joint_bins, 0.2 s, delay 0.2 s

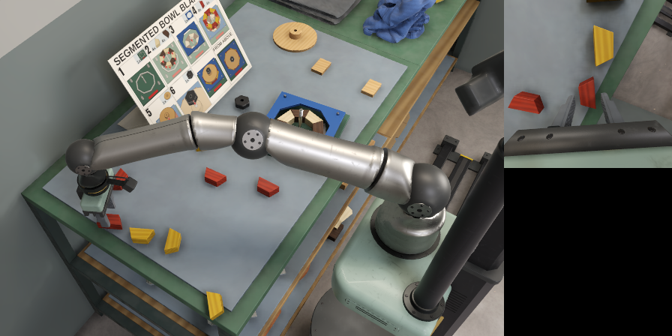R joints -18 71 41 37 -39 80 13, 669 355 60, 0 0 -100, -47 88 0, 44. Torso joints 496. Camera -18 739 1162, 34 -50 -80, -84 -55 -1

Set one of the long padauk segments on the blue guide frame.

129 130 128 130 127 124 129 102 128
